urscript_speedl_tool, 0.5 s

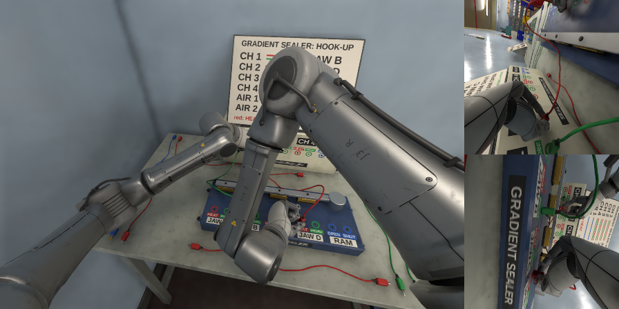R 202 522 299, 85 49 19, -18 -7 98, 0, tips 17 40 133, 17 63 135, 7 49 68, -11 46 60. L 73 482 580, 10 77 63, -99 0 16, 0, tips 17 -42 133, 18 -64 134, 7 -49 68, -11 -47 60. Base. Head 0 41. Camera 585, 0 66 75, 100 0 0

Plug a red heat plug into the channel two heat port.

speedl(in_tool([-0.017, 0.004, -0.010, 0.00, 0.00, 0.00]), a=5) # right
rq_move(255) # right
set_thumb([0.000, 0.000, 0.000]) # right
set_index([0.000, 0.000, 0.000]) # right
set_middle([0.000, 0.000, 0.000]) # right
set_ring([0.000, 0.000, 0.000]) # right
speedl(in_tool([0.014, -0.001, -0.012, 0.00, 0.00, 0.00]), a=5) # left
rq_move(255) # left
set_thumb([0.000, 0.000, 0.000]) # left
set_index([0.000, 0.000, 0.000]) # left
set_middle([0.000, 0.000, 0.000]) # left
set_ring([0.000, 0.000, 0.000]) # left
set_base([0.001, 0.000, -0.001])
set_head([0.00, 0.00])
